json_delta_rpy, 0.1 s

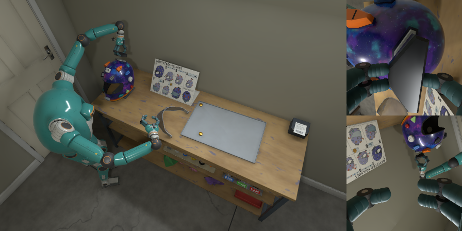R 563 -196 1061, 2 100 -2, -92 3 39, 34, tips 0 -26 130, 12 25 130, -12 25 131. L 471 439 1148, -24 -25 -94, 68 65 -34, 36, tips 0 27 129, 12 -26 130, -12 -26 130. Base. Camera 526 -1123 2211, 14 60 -79, 96 -28 -5

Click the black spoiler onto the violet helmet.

{"left": {"rotation": {"roll": -0.1, "pitch": 0.0, "yaw": 0.2}, "grip": 0.17}}
